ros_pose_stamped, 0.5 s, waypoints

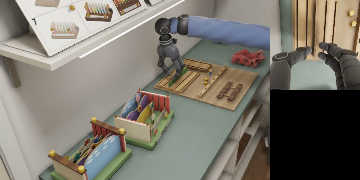R 671 -902 902, -18 -11 -98, -68 73 4, 17, tips 0 -20 177, 15 19 178, -15 19 178. Base. Camera 1041 322 1595, -12 -84 -52, -98 19 -7
pose: {position: {x: 0.6708, y: -0.9019, z: 0.9016}, orientation: {x: 0.364, y: -0.925, z: 0.019, w: 0.105}}
gripper: {position: 0.0171}
thumb: {thumb_x: 0.0000, thumb_y: -0.0204, thumb_z: 0.1766}
index: {index_x: 0.0152, index_y: 0.0192, index_z: 0.1778}
middle: {middle_x: -0.0152, middle_y: 0.0190, middle_z: 0.1785}
base: {forward: 0.0000, left: 0.0000, turn_left: 0.000}

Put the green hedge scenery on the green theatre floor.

pose: {position: {x: 0.6703, y: -0.9020, z: 0.8696}, orientation: {x: 0.372, y: -0.921, z: -0.005, w: 0.114}}
gripper: {position: 0.0180}
index: {index_x: 0.0152, index_y: 0.0193, index_z: 0.1777}
middle: {middle_x: -0.0152, middle_y: 0.0189, middle_z: 0.1785}
base: {forward: 0.0000, left: 0.0000, turn_left: 0.001}
